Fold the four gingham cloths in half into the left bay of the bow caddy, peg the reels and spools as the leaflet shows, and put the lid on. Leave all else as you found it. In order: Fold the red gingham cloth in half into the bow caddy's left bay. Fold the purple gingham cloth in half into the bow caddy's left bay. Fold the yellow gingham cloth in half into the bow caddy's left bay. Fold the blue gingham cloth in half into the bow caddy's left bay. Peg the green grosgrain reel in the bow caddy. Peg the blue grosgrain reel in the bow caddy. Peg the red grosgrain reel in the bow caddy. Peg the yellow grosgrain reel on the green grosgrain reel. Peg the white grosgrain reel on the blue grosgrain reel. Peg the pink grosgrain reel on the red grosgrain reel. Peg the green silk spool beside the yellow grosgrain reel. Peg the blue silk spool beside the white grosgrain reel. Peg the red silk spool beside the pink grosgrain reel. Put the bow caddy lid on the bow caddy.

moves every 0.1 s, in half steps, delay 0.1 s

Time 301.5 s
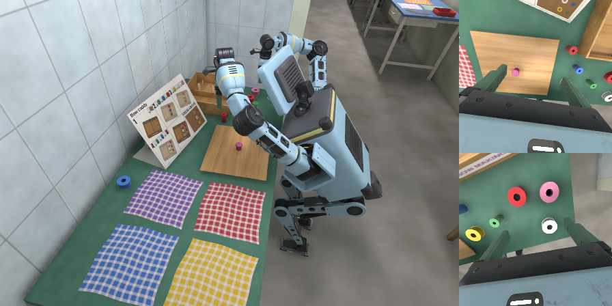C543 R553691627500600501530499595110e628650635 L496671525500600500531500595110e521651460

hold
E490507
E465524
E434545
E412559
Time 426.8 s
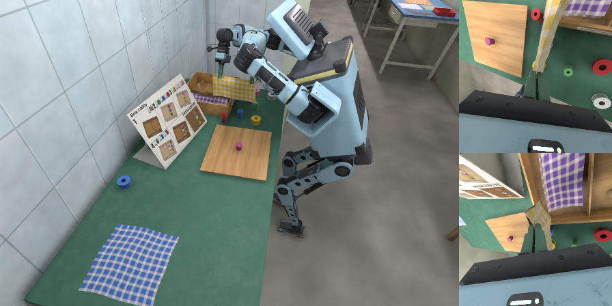C543 R483674591491593464523537590002e558637641 L527675580491593463523538590002e514616525

B557500500
B552500500
B544501500
B532501500
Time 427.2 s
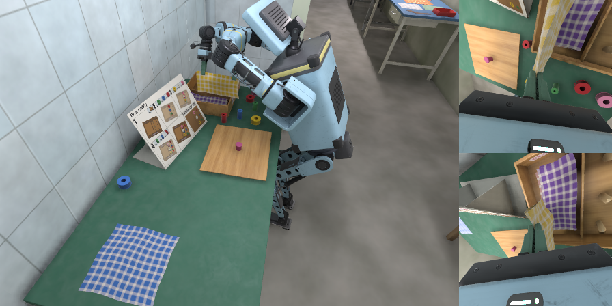C543 R461674601491593464523537590002e536637650 L505676589491593463523538590002e493616534

R505496496501500502500 B517500500
hold
hold
hold
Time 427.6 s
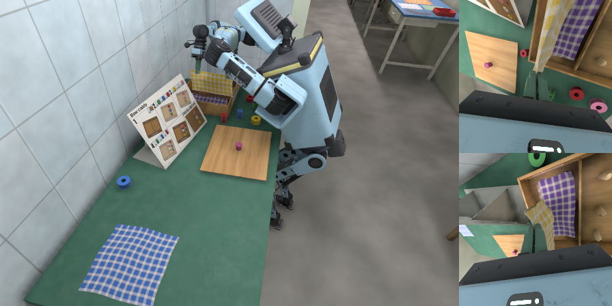C543 R458674602491593464523537590002e532637652 L502675591491593463523538590002e489616535

hold
hold
hold
hold
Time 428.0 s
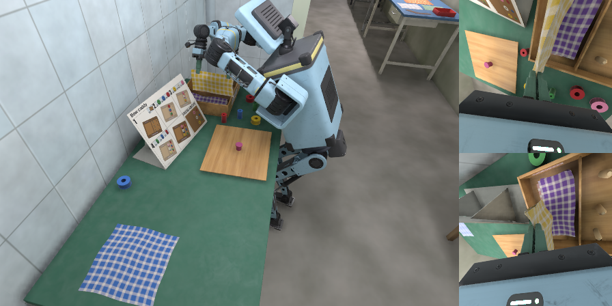C543 R457674602491593464523537590002e532637652 L501675591491593463523538590002e489616535

hold
hold
hold
hold
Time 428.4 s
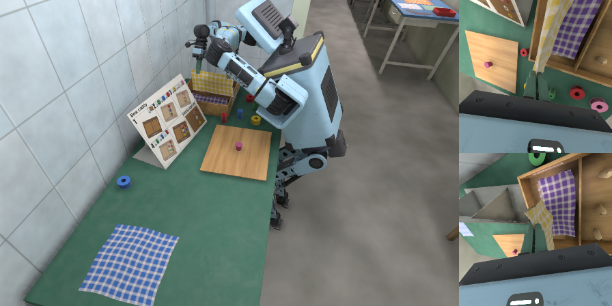C543 R457674602491593464523537590002e532637652 L501675591491593463523538590002e489616535

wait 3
B502500503
B507498513
B512497523
B512497523
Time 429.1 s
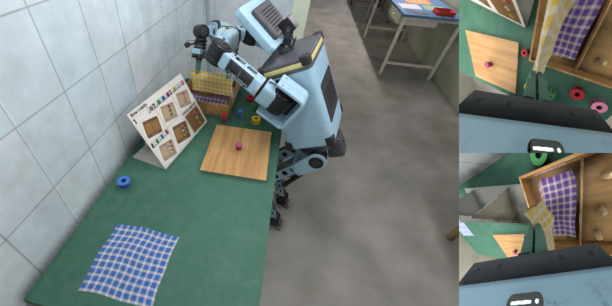C543 R455674599491593464520537591002e526636651 L499675589492593463521538590002e487616533

hold
hold
hold
hold
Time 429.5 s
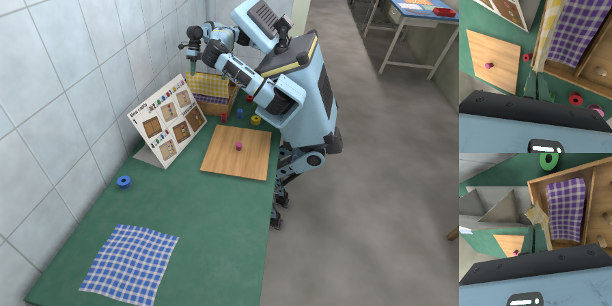C543 R451674596493593463518537591002e523636651 L496675588493593463518538591002e486616532

hold
hold
hold
hold
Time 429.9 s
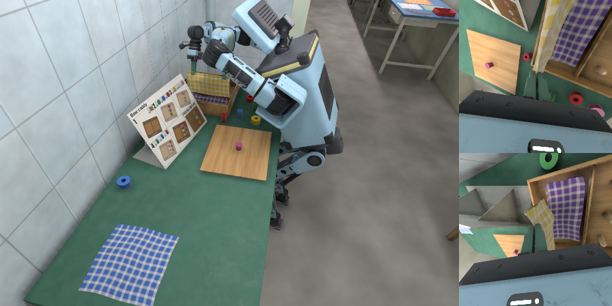C543 R451674597493593463518537591002e523637651 L496675588493593463518538591002e486616532

hold
hold
hold
R495504504 L494504502
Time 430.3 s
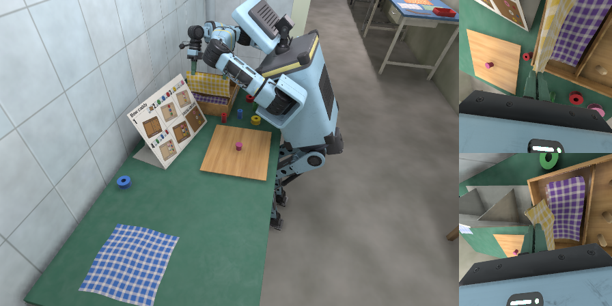C543 R451674597493593463518537591002e523637651 L496675588493593463518538591002e486616532

R488510509500502500500 L488510507
R481518511 L480516510500502500500
R477522513500502500500 L476522511
R478526508 L478526504500502500500
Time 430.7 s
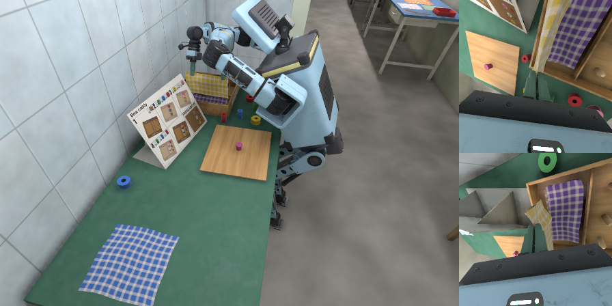C543 R448677598493593463519537591002e522639649 L493678589493593463519538591002e486619533

R483530500500502500500 L483530496500502500500
R489532487 L489532487
R493532481 L493532481
R494532479 L494530479
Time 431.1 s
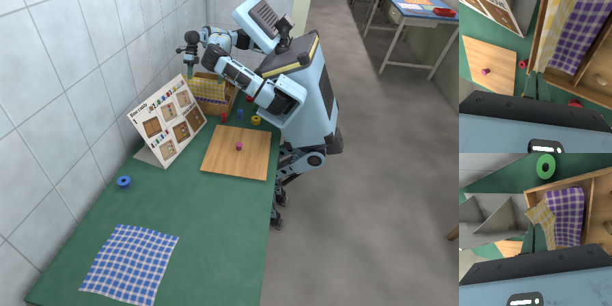C543 R445683597492593463520538591002e520643646 L489685588492593463520538591002e483622531

R496532478 L496532478
R495532476 L496532478
R496530478 L494530479e492504484
R496526482 L496526482e493504488
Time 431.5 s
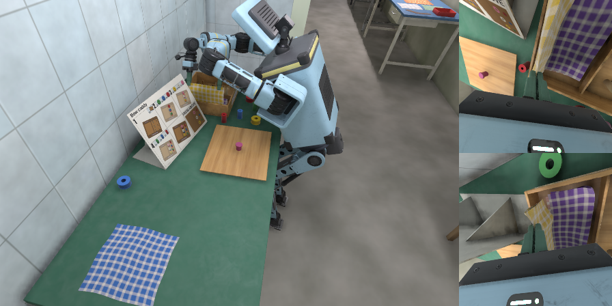C543 R444690592492593463519537591002e519646643 L488692583492593463520538591002e481625528

R498522488 L498522488
R498516494 L500516494
R499512496 L499512496
R499510498 L499510498
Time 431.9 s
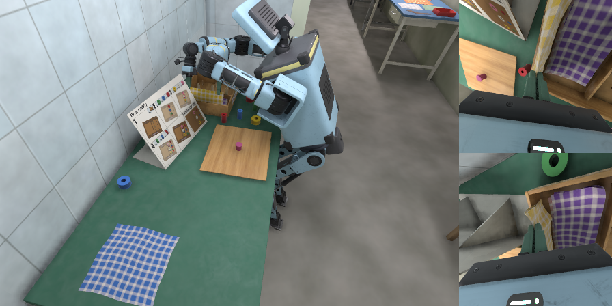C543 R443695590492593463519537591002e518648641 L488696581493593463520538591002e479626526

R500510500 L500510500
R502510506 L502510506
R503508514 L502508512
R504506518 L504506516
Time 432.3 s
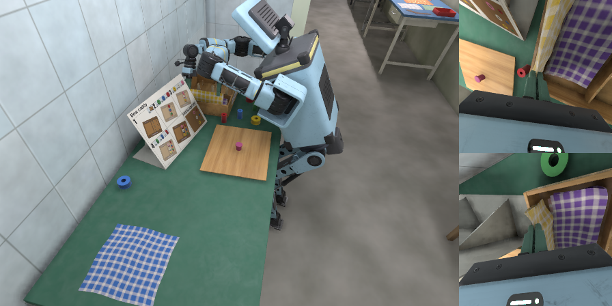C543 R443697591492593463519537591002e519649642 L488698581493593463520538591002e480628528

R504504516 L504504518
R504504516e502494512 L504504518
R504504516 L504504516
R504504516 L504506516
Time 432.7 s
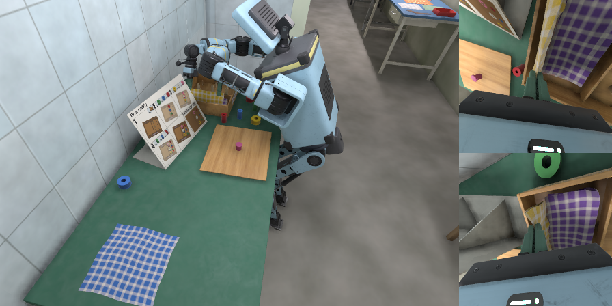C543 R444698595492593463519537591002e520649646 L489699585493593463519538591002e481629531

R504506516 L504506516
R504508516 L504506516
R504508516 L504506516
R504506516 L503506514
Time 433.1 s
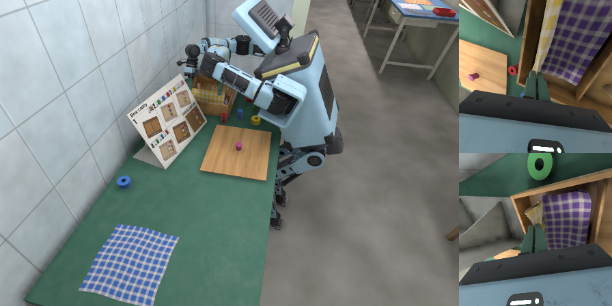C543 R445699598492593463519537591002e521650648 L490701588492593463520538591002e482631535

R503504514 L503506514
R502504510 L502506512
R501504508 L501504508
hold
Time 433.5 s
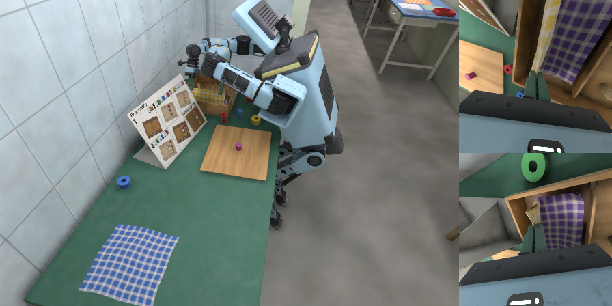C543 R445701601492593463519537591002e522651650 L490702591492593463520538591002e483632537

hold
hold
hold
R501502504 L501502504
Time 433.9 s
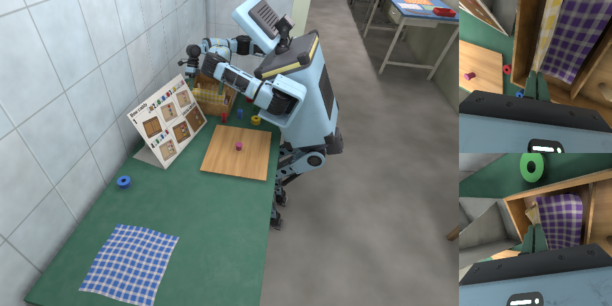C543 R445701601492593463519537591002e522651650 L490702591492593463520538591002e483632537

R501504508 L501504508
R503508514 L503508514
R504510516 L504510516e509504518
R504512518 L504512518e511500519
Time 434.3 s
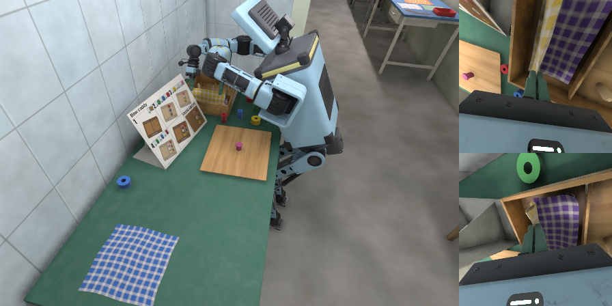C543 R446702603492593463519537591002e522652652 L491703594492593463520538590002e484633540

R505512519 L505512519e511504517
R505514519 L505514519e508512516
R504514518 L503514518
R502514516 L502514516
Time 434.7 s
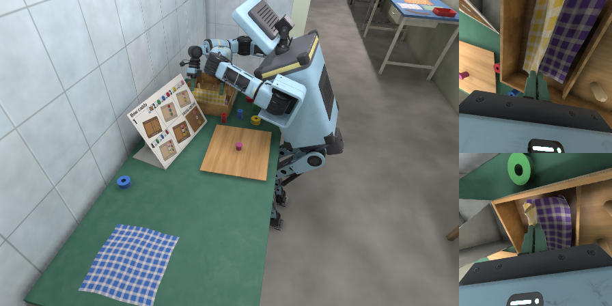C543 R447705608492593463519538591002e524653655 L492706598492593463520538591002e486635544

R504520516 L503518514
R503518514 L503520514
R503518514 L503520514
R503520514 L503518514
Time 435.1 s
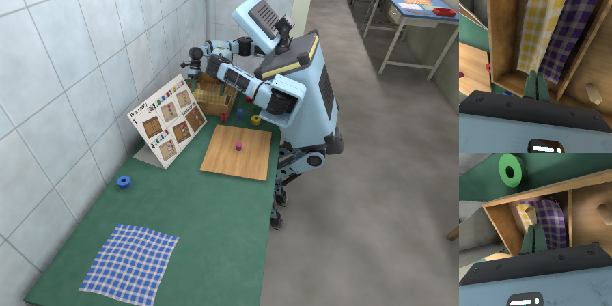C543 R448709611492593463519538591002e525655657 L492710601492593463520538591002e488638547

R502520512 L502520512
R502520510 L503522509
R501522508 L503522507
R503522507 L501520508
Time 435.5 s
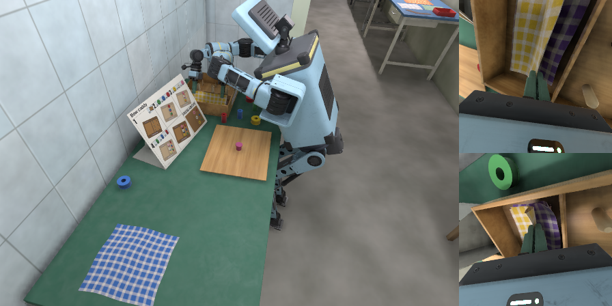C543 R448714613492593463519538591002e526658658 L493715603492593463520538591002e489642550

R503518507 L500518506
R502514506 L500514506e501520502
R500510504 L501510504e498522501
R499506503 L501506502e499516503
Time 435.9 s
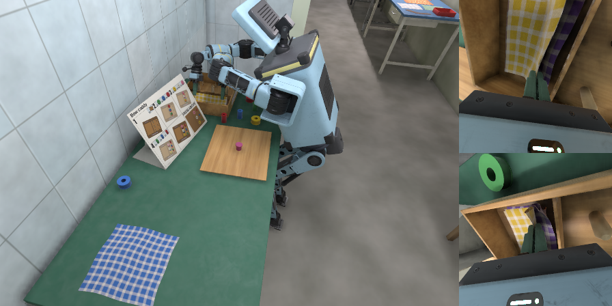C543 R448717615492593463519538591002e526660658 L493718605492593463520537591002e489646551

L500502500
hold
hold
hold
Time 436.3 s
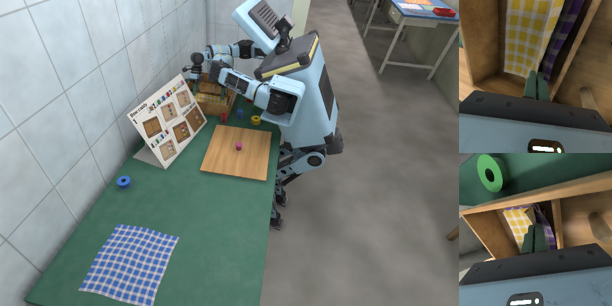C543 R448717615492593463519538591002e526660658 L493718605492593463520537591002e489646551

R500500500500502500515 L500502500500500500514
Re501492502
R500500500500500500500 L500500500
hold
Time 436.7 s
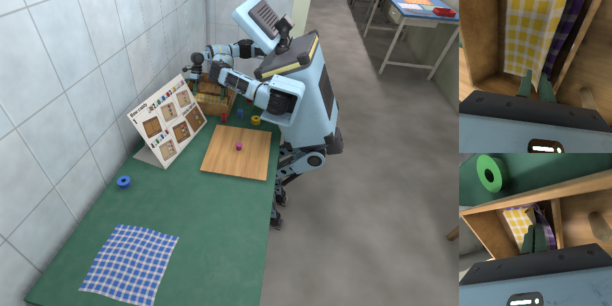C543 R448717614492593463520538591002e526659658 L493718605492593463520537591016e489647551

hold
hold
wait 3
R501498502 L501496502
R501492504 L501492504
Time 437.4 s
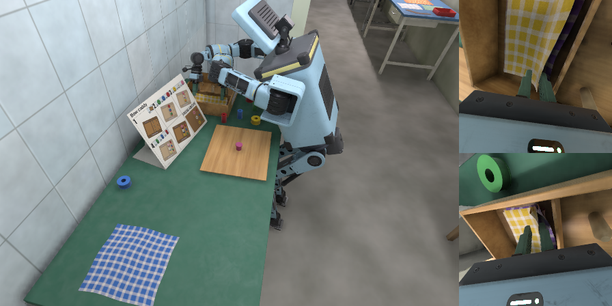C543 R448717615492593463520538591017e526659658 L493718605492593463520537591016e489646551

R502486506 L502486506
R501482508 L500482506
R501478508 L501478508e503500503
R503476507500500500503 L502476510500500500503e503504501
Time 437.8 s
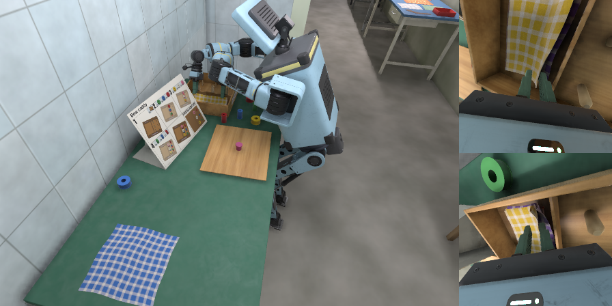C543 R449713616492593463520537591017e527657660 L493714606492593463520537591016e490646551

R503470507502500499500 L503472507502500499500e499496498
R502464506504500499505 L502464506504500499506e496488495
R499452503508500499500 L499450503508500499500e490474485
R500442500514500497507 L500442500514500497506e483466470
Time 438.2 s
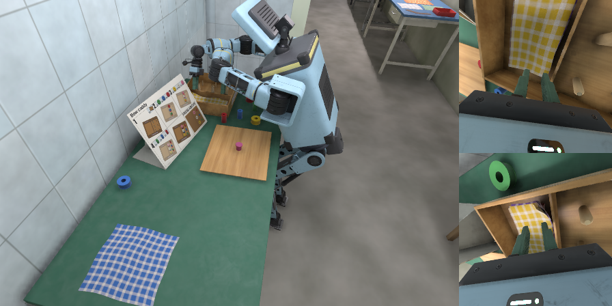C543 R449705618492594466520534592025e527652660 L494706608493594467520534592025e489643550

R500434496518498496500 L500436496518500496500e479462465
R502434495518498496506 L499434492518500496507
R507438495515506494500 L500438483516506496500
R511440494513516495507 L501440474513516495507
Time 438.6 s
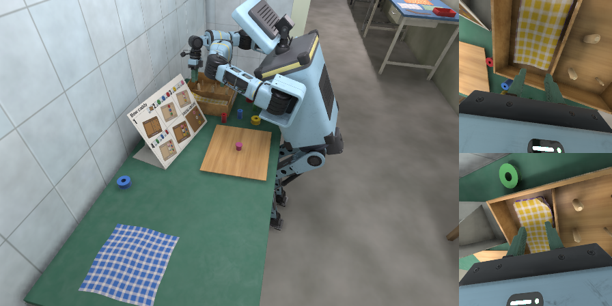C543 R450691617495598478522522595038e525642656 L494692606495598479523521595038e484635541

R518444491511522494500 L501442463511524494500
R521446488511526494506 L503444452509526495506
R523446487511530494500e506456493 L504446447509528495500
R525446486511530494507e510450492 L503448445509530495506
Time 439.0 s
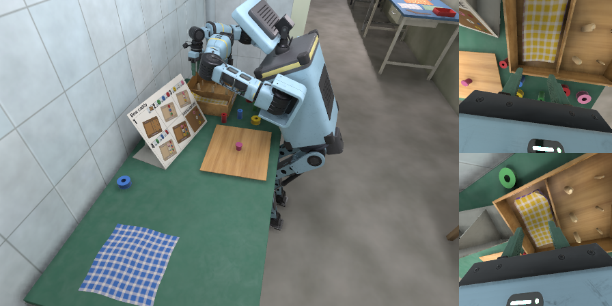C543 R454678614496599488542513590051e526633655 L494680596496599488542513590051e479630527

R526448488509528495500 L503448445509530495500
R526448488508530493505 L503446445509530495506
R526448488508528493500 L502450448507528495500e492482439
R523452487509526495503 L503454452507526495503e498476443
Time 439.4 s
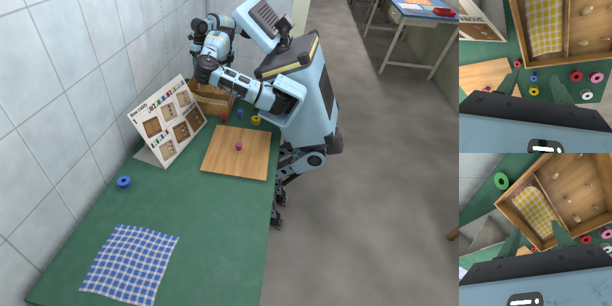C543 R460667612498600495561505579063e527624652 L495668584498600496561505579063e476626513

R520460490507522495500 L504460460507522495500e501478451
R514468493505516496500 L503468469505516496500
R509482497503510497500 L502482482501510497500
L500494494
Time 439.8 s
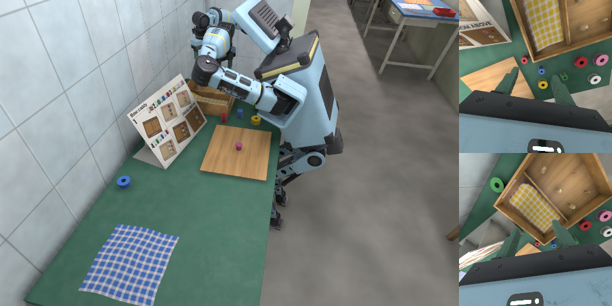C543 R463660610500600500571500570066e528620650 L496661577500600500571500570066e476623504

hold
R500500500500500500500 L498500501500500500500
R500500500
L500500500
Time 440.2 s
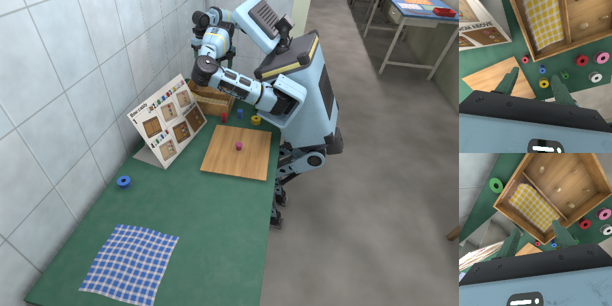C543 R463660610500600500571500570066e528620650 L495661577500600500572500570066e476623504

B500501501
B499504502
B498508504
B496513507
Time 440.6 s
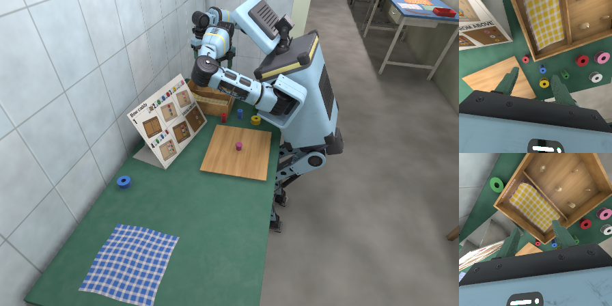C543 R463660608500600500571500571066e527620648 L495661575500600500571500570066e476623502

B495517510
B494521512
B494524513
B493527515
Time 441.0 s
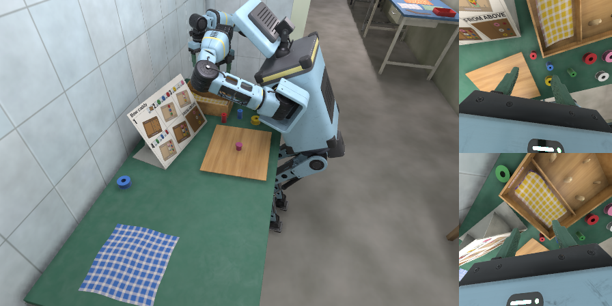C543 R460660594500600500568500573066e523620636 L494661563500600500568500573066e477623488

B492529517
B491532518
B490534519
B490535520
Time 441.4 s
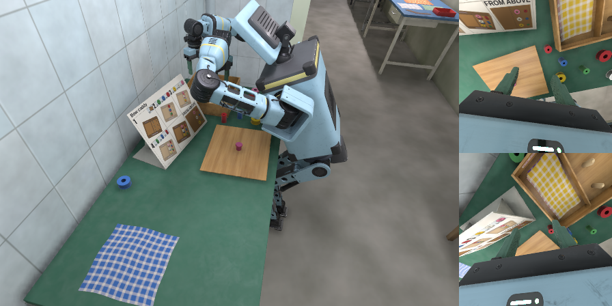C543 R457660572500600500564500577066e518620618 L492661543500600500564500576066e480623468

B490537521
B489537521
B489537521
B489537521
